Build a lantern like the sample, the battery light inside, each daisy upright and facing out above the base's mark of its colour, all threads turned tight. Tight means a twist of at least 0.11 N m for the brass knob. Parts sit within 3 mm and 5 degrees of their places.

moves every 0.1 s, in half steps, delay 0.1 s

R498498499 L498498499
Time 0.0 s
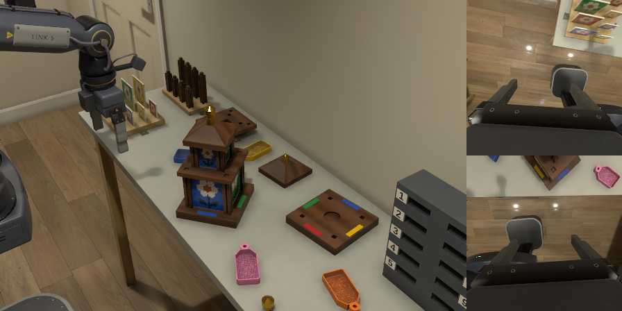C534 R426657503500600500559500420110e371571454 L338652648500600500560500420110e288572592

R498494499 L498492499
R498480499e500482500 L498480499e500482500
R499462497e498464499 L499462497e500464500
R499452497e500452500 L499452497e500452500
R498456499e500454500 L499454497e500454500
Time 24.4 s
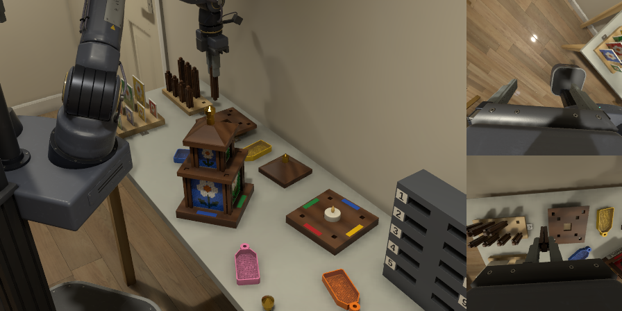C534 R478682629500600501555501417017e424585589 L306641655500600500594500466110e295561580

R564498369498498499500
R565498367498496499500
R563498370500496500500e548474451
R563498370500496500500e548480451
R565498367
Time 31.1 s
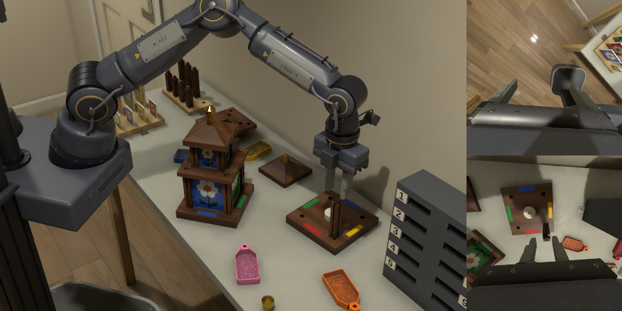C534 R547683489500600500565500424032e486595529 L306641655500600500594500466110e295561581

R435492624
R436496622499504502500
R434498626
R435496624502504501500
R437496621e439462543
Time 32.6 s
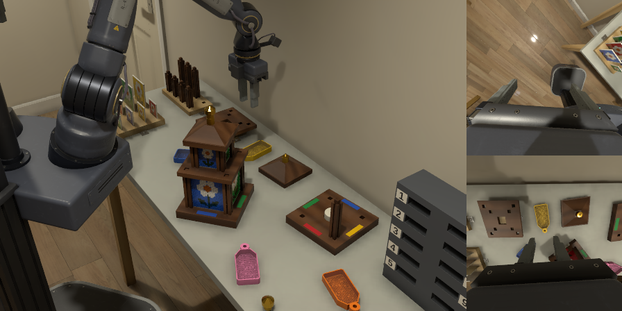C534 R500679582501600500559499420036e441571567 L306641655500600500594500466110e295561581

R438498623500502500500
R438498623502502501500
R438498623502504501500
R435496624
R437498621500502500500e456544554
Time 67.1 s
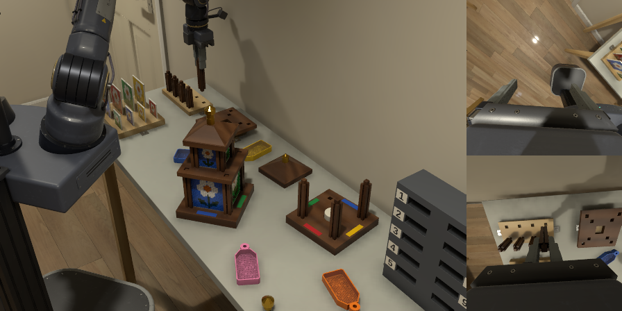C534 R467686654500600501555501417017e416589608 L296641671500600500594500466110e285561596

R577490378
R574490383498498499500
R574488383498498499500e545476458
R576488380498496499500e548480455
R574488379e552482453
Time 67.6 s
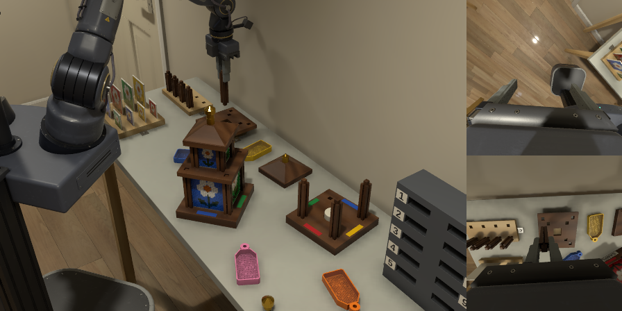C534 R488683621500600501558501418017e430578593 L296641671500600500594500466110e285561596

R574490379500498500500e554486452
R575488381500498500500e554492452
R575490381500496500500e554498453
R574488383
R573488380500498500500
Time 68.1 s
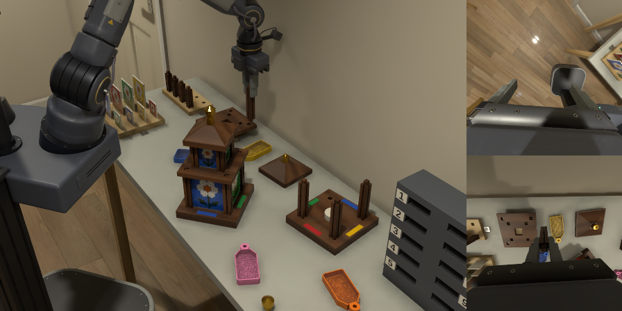C534 R507680590500600501560501420017e444576580 L296641671500600500594500466110e285561596

R572488384500498500500
R573490382498496499500
R574490383
R573488382501498498500e556530462
R573488382501498498500
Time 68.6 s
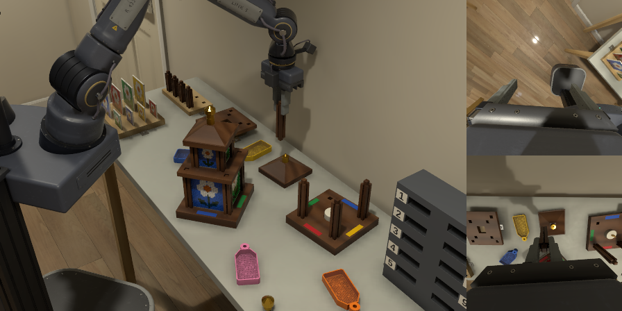C534 R524678563500600500562501421017e456579571 L296641671500600500594500466110e285561596

R573488380500496500500
R573488380
R573492380500498500500
R569510389501498498500
R559530404
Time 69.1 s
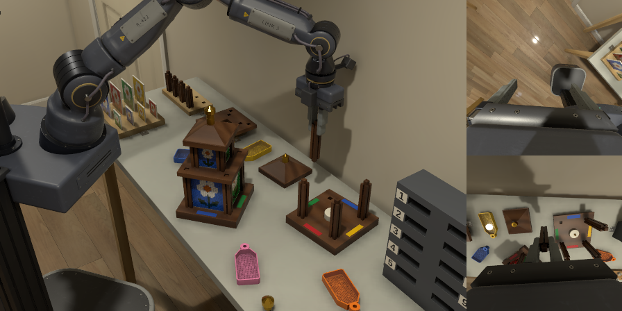C534 R543676533499600501564501423017e472591558 L296641671500600500594500466110e285561596

R539550434499498497500
R518558466
R504550493
R498534499
R498526499
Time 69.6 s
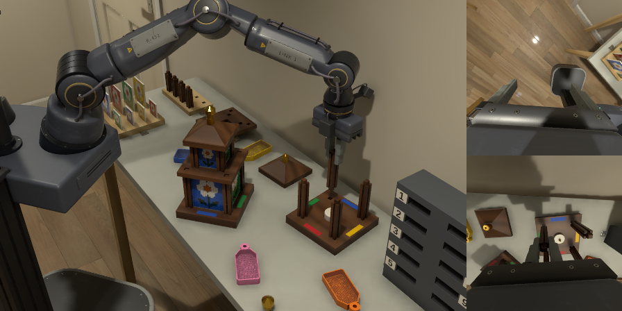C534 R551688522500600501565500424017e481605548 L296641671500600500594500466110e285561597

R496522498e506516505
R496514498
hold
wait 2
R498498499
hold
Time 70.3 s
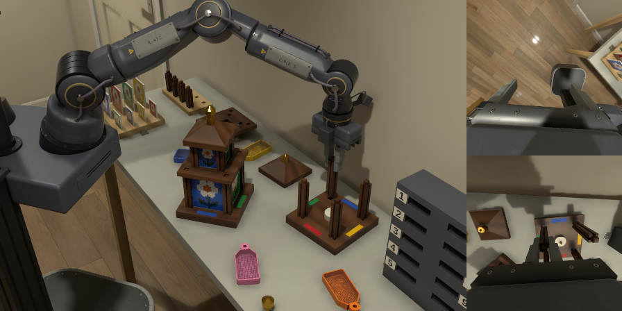C534 R551693522500600500565500424017e482608549 L296641671500600500594500466110e285561596

R497498501
hold
R496498500
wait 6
R500500500
R500504500
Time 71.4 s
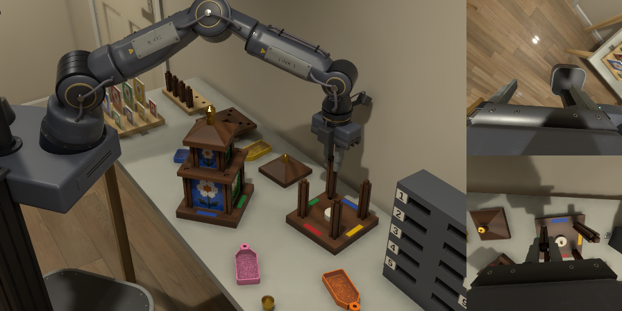C534 R550693522500600500565500424017e482608549 L296641671500600500594500466110e285561596

R498508499
R496508498
R496508498
R498510499
R498510499
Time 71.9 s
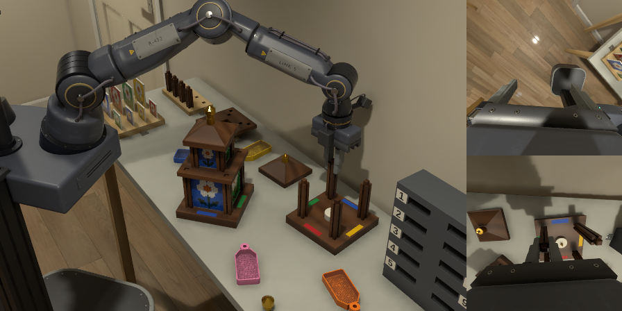C534 R551695522500600500565500424017e482609549 L296641671500600500594500466110e285561596

R498508499
hold
hold
hold
R498498499500500500515
hold
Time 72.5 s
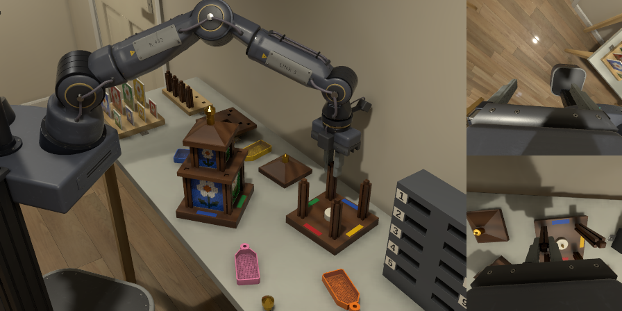C534 R551697522500600500565500424017e483610549 L296641671500600500594500466110e285561597

hold
hold
hold
hold
hold
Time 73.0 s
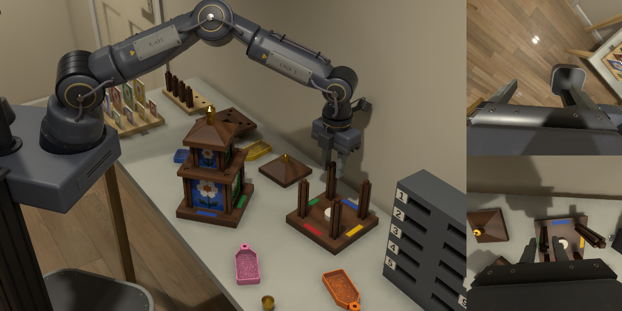C534 R551697522500600500565500424032e483610549 L296641671500600500594500466110e285561596

hold
hold
hold
hold
R496494498
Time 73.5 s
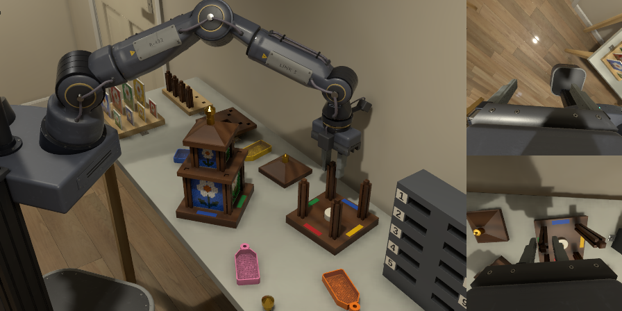C534 R551697522500600500565500424032e483610549 L296641671500600500594500466110e285561596

R496476498
R496452500
R487424507500496500500
R473410517500492500494
R439434543500484500500
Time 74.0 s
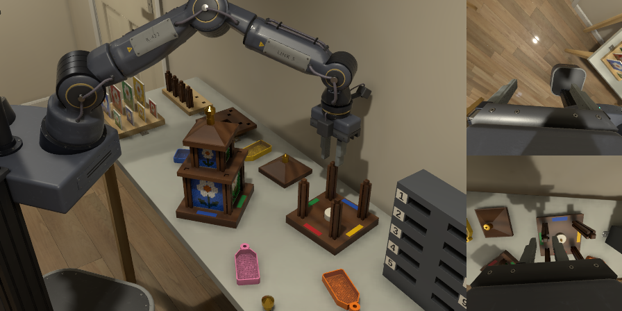C534 R549686523500600500566500425032e481605550 L296641671500600500594500466110e285561596

R406470568500478500500e431402550
R385496582502472501500e420404549
R381500582500470500500e417412534
R382502580499470502500e417422517
R383500581499472502500e419432508
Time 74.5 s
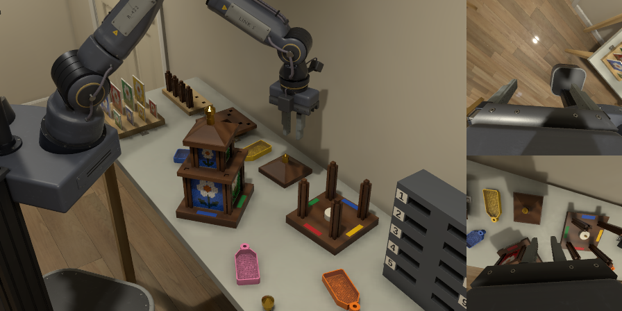C534 R525680541501600501580500441026e463582559 L296641671500600500594500466110e285561597

R384500580499472502500e423440501
R386502580500472500500e428448492
R385502582502472501500e430456486
R386500580501472503500
R386500580499472502500
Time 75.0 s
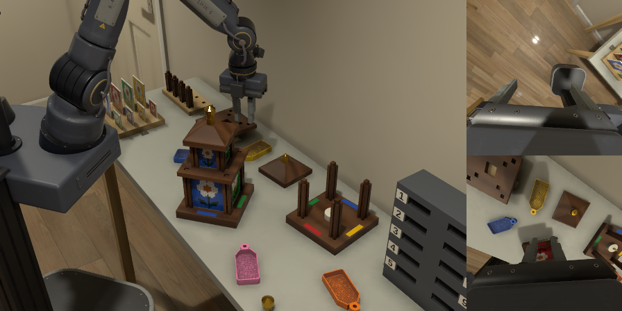C534 R493681564500600501594500465026e440565557 L296641671500600500594500466110e285561596

R382500583500470500500
R382502583500470500500
R386502580501472503500
R388500581501472503500e460488515
R387500583502472501500
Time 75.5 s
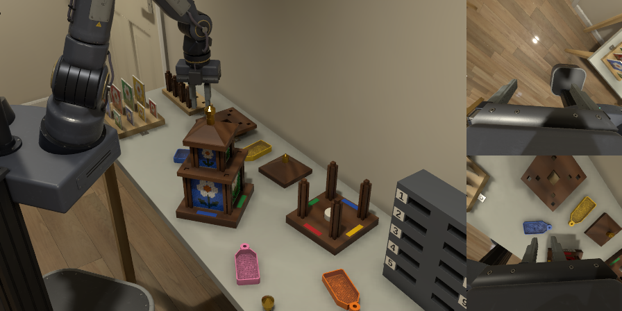C534 R466681583500600500599500487026e430560555 L296641671500600500594500466110e285561596

R385500582500472500500
R386500580500472500500
R385500582502470501500
R385502582502470501500
R384502584501472503500e442510551
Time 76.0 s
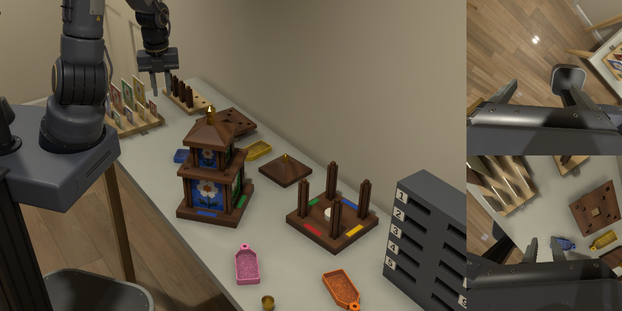C534 R438682605500600500599500513026e419559563 L296641671500600500594500466110e285561596

R385502582501472503500e437514553
R388500581501472503500e441516548
R384500584502470501500
R384502584502470501500
R389502580502472501500
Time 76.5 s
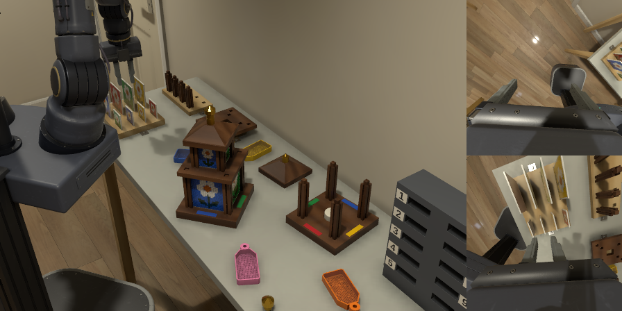C534 R405683628500600500592500540026e400564578 L296641671500600500594500466110e285561596

R401510573501476503500
R418520559501480503500
R449534537499486502500
R479540514
R498536504502498501500
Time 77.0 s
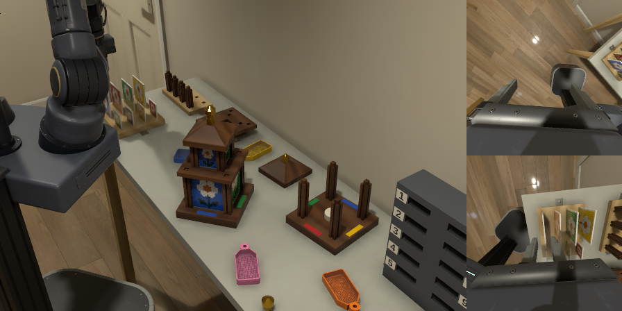C534 R387689641500600499585501553026e391571590 L296641671500600500594500466110e285561596

R503528499
R502514496
hold
hold
hold
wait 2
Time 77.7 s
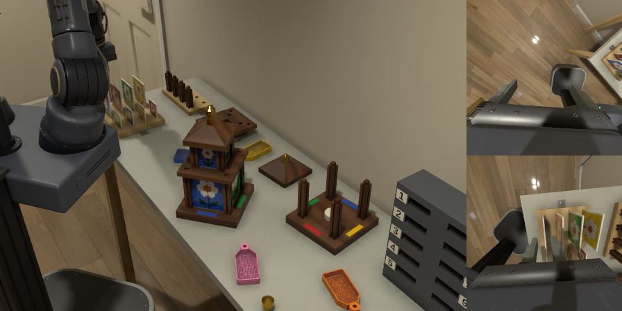C534 R388693641500600500584500554026e390573592 L296641671500600500594500466110e285561596

R504500497
hold
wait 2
R504514497
R504530497
R504536497e488520523
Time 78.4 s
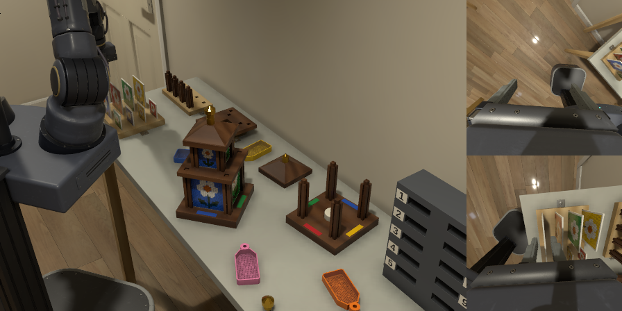C534 R388695641500600500585500553026e391575594 L296641671500600500594500466110e285561596

R502532496e487518520
R502518496e494512512
Re500506504
R501500498
R501498498501500498474
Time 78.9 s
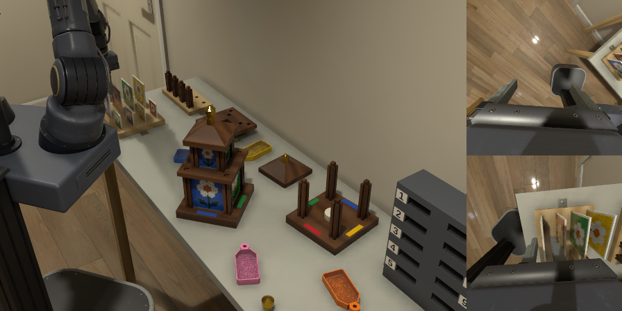C534 R388700641500600500584500554026e389577596 L296641671500600500594500466110e285561596

hold
hold
hold
hold
hold
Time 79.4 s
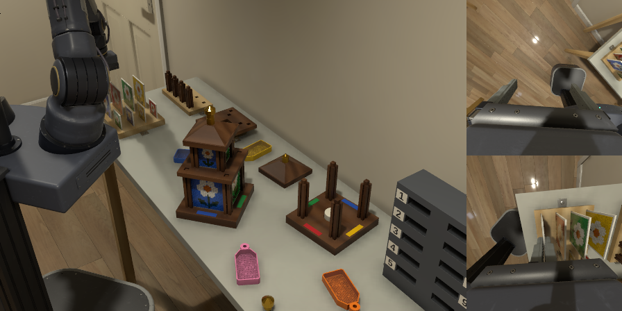C534 R388700641500600500584500554002e388577596 L296641671500600500594500466110e285561596

hold
hold
R504478500
R504452500
R504420500
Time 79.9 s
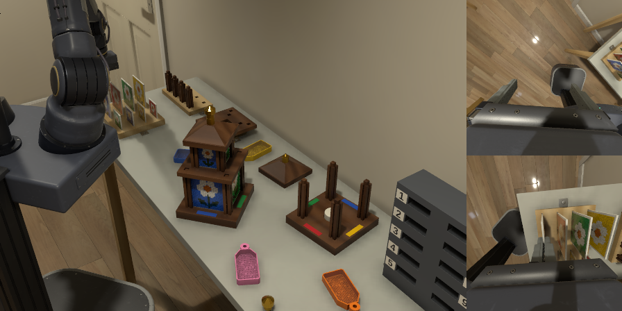C534 R388699641499600499584501554002e389576596 L296641671500600500594500466110e285561596

R503398499
R501388498
R501396498
R501416498
R501440498
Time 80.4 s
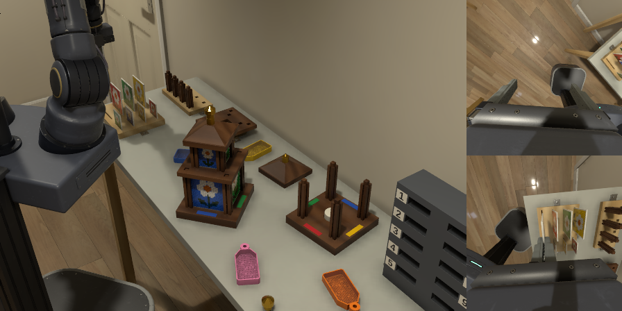C534 R388676641500600501584499554002e392566581 L296641671500600500594500466110e285561596

R502470496
hold
hold
R501500498
hold
hold
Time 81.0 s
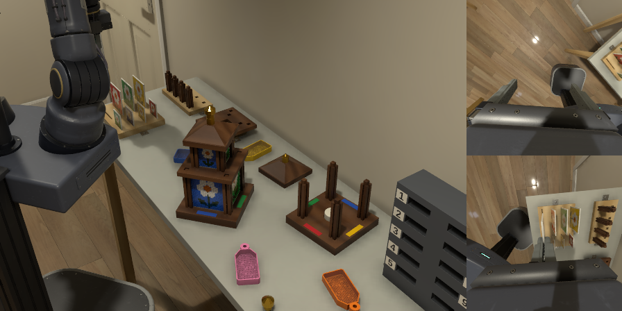C534 R388668641500600500584500554002e394564577 L296641671500600500594500466110e285561596

B500499495
B500496482
B501491464
B501487448
R505500496501502503500 B502485439
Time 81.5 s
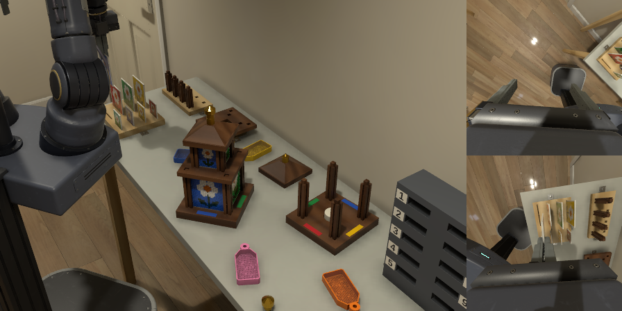C534 R400668637501600500589499546002e400564572 L310641675500600500591500458110e293561601

R502498496 B501486437
R499498497500500500500 B501487444
R496498498 B501490458
B501495477
hold
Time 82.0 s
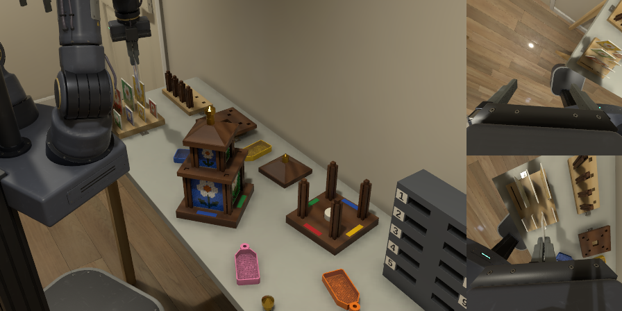C534 R420668625500600500595500530002e409563563 L338641678500600500582500443110e308561608

hold
hold
hold
R505498496500502500500
R518498482500510500500
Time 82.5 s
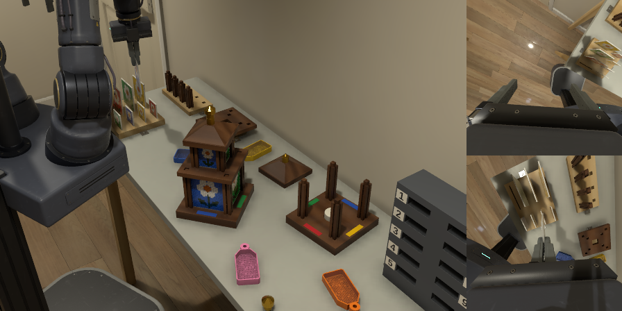C534 R420668625500600500596500529002e409564562 L338641678500600500582500443110e309561609

R535496467500520500500
R561492448500534500500
R582490432500546500500
R599490418500554500500
R605490410500558500500e530484450
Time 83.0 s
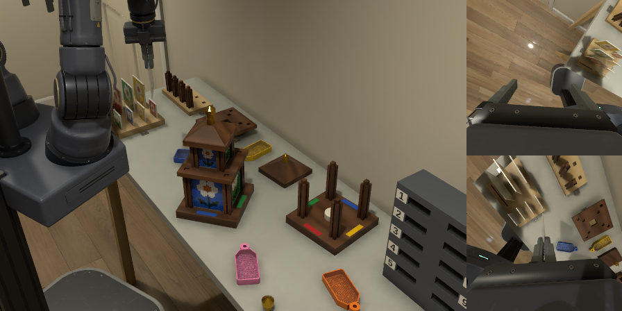C534 R434667614500600500600500503002e413561556 L338641678500600500582500443110e309561609

R608490410500562500500e528488454
R611488409500562500500e528492458
R611490409498562499500
R612488407498562499500
R607490411498562499500
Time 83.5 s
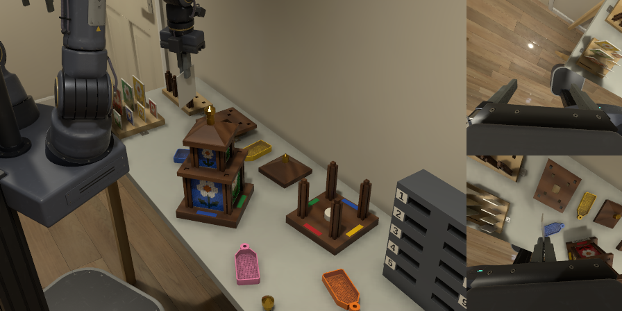C534 R462664592499600500587501451002e422558544 L339641678500600500582500443110e309561609

R610488411501562498500
R608490410501560498500
R607490411498560499500e531510509
R610488411498562499500e537514524
R611488409498562499500e545518530
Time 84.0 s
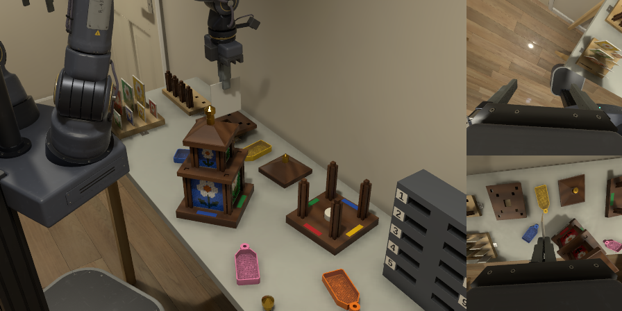C534 R490662569500600500548500412002e430559540 L339641678500600500582500443110e309561609

R608490410501562498500e555524529
R607490411501562498500
R607490411500560500500
R610488411498560499500
R607490411498560499500
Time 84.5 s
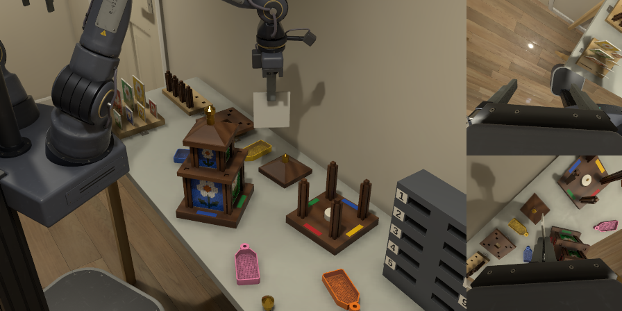C534 R518659546499600500495500400002e445566547 L339641678500600500582500443110e309561609

R607490411501560498500
R609490408501562498500
R609490408501562498500
R604490412499560497500e596592462
R600494417499556497500e594602445
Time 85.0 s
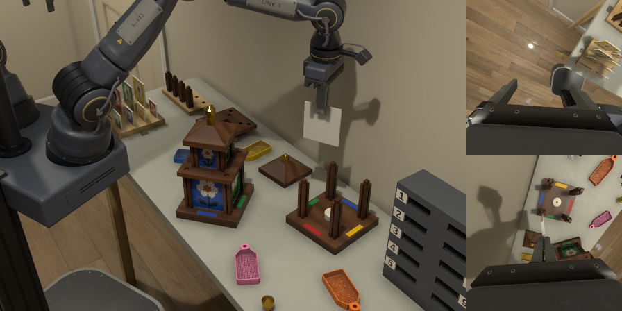C534 R548656521500600500440500420002e474588543 L339641678500600500582500443110e309561609

R570516439500540500500
R540536462501526498500
R518538482
R505530496499504497500
R500526500
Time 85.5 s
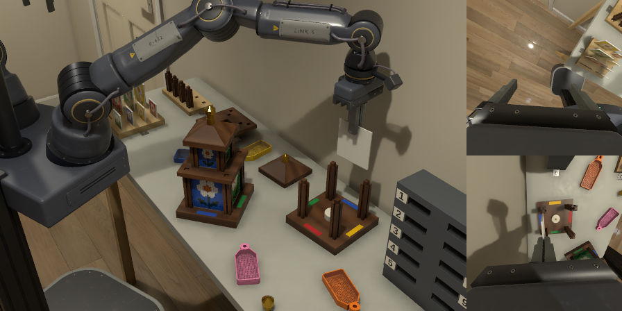C534 R559663512500600500424500435002e484601536 L339641678500600500582500443110e309561609

R497524501
R498514499500500500500
hold
hold
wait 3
R494496499
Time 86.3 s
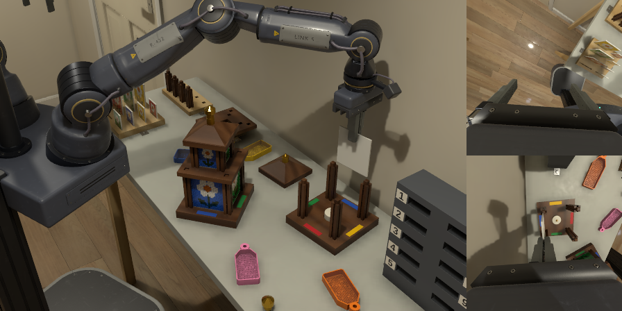C534 R559667512500600500424500435002e485603536 L339641678500600500582500443110e309561609

R493496501
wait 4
R498498499
hold
hold
hold
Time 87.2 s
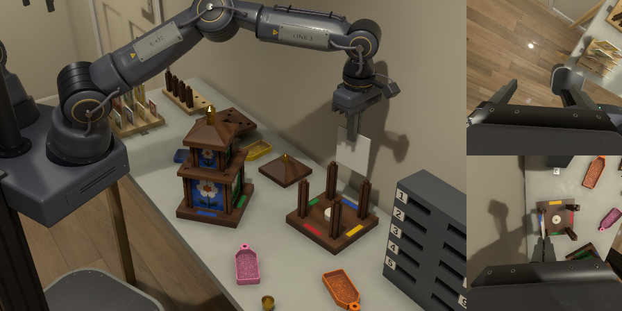C534 R559667513500600500424500435002e484602537 L339641678500600500582500443110e309561609

R494500499500502500500
R494504499
R496506500
R496510498
R496510498
R498510499
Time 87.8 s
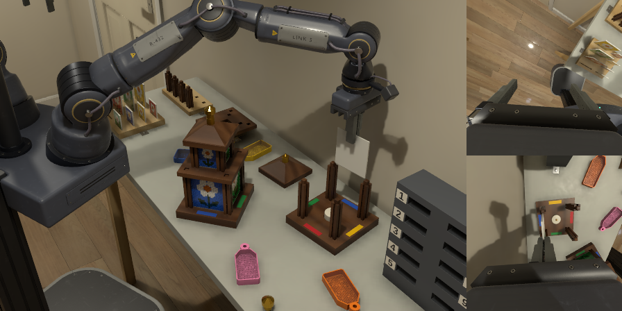C534 R558669512500600500423500436002e484602537 L339641678500600500582500443110e309561609

R497508501
R498510499
R498510499
R498510499
R496508500
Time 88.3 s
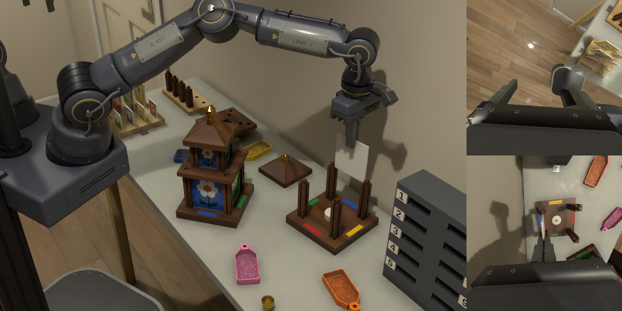C534 R558672513500600500423500436002e485603538 L339641678500600500582500443110e309561609

R496506500
hold
hold
hold
R498516499
R498538499
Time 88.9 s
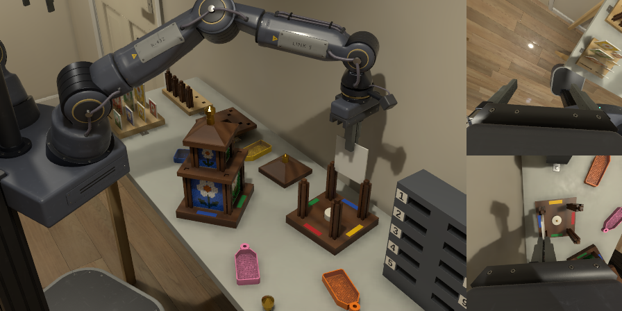C534 R558674513500600500423500436002e485604538 L339641678500600500582500443110e309561609

R498554499
R498560499
R496562498
R498560499e511532508
R498548499
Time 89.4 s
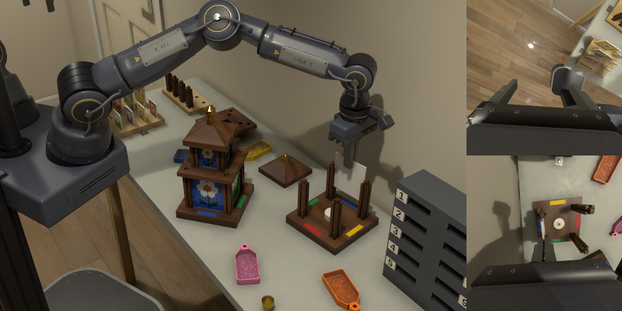C534 R558687513500600500423500436002e487609539 L339641678500600500582500443110e309561609

R498536499
R496522498
R496516500
hold
hold
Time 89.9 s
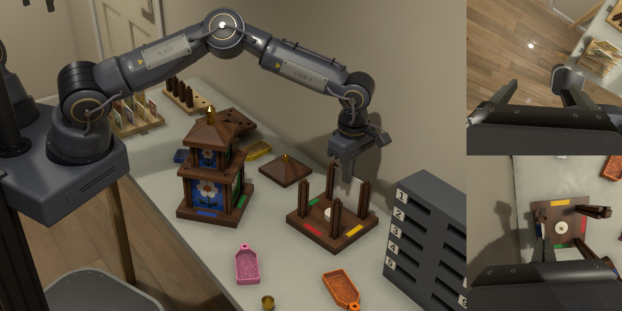C534 R558696512500600500423500436002e489613540 L339641678500600500582500443110e309561609

hold
R498498499
hold
hold
hold
R498498499500500500514
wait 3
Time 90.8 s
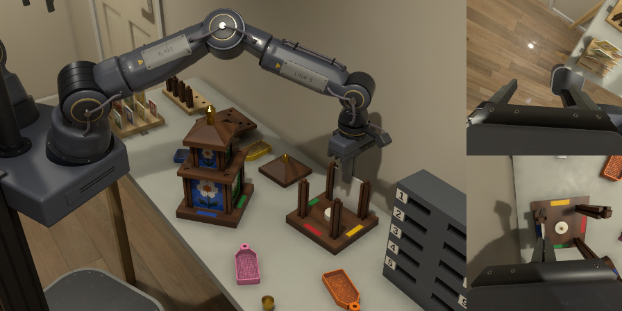C534 R558696512500600500423500436009e489613539 L339641678500600500582500443110e309561609

hold
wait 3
R497478501
R494456503500498500500
R478434516501490498500
R453430534500478500510
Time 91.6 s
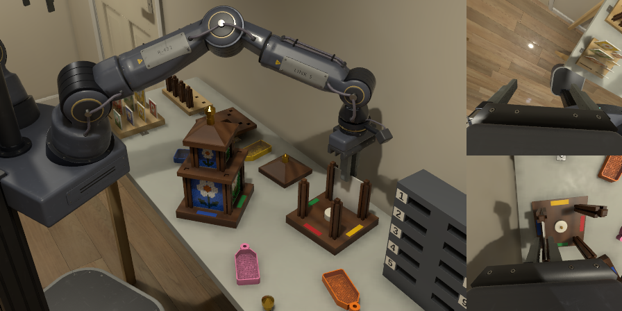C534 R558692513500600500424500435016e488611540 L339641678500600500582500443110e309561609

R423450561500460500500
R402480580500448500500e428410560
R388496590500442500500e419414557
R388498590499442502500
R385498591499440502500
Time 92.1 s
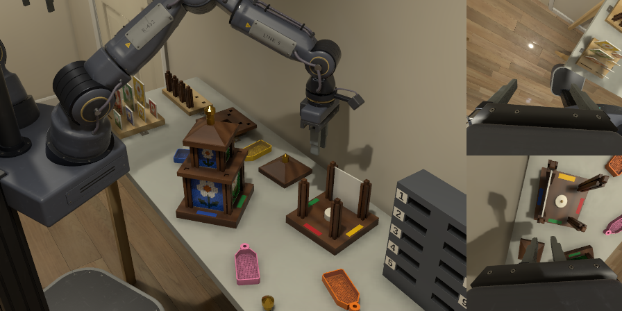C534 R536683531501600500455500410026e468585553 L339641678500600500582500443110e309561609

R389498589499440502500
R389500589499442502500
R385500591500440500500e424450512
R385500591502442501500e426456509
R389498589501442503500
